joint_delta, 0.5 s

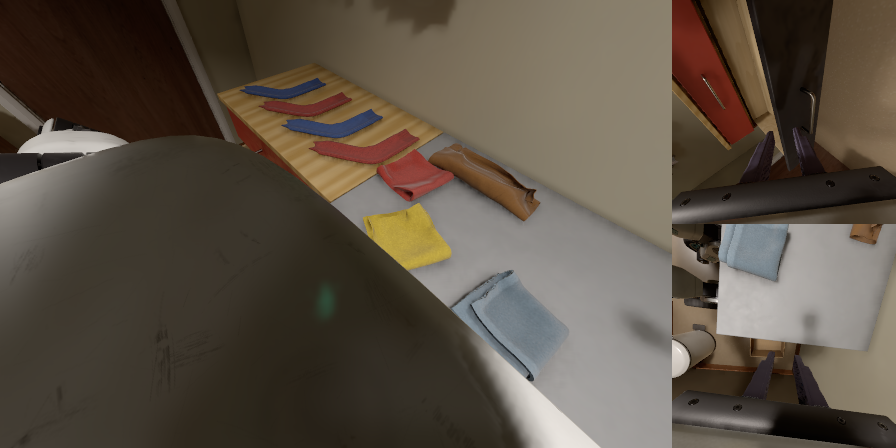R joints 107 59 -88 108 98 -98 -40, 452 -284 882, 14 0 -99, 99 -1 14, 34. L joints -25 74 -114 93 -54 -112 82, -45 600 609, 69 54 -48, -57 0 -82, 35. Torso joints 189. Base. Head 50 55. Camera 116 55 1147, 37 44 -82, 77 -64 0

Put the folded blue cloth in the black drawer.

L536666503661391555445500 E500500
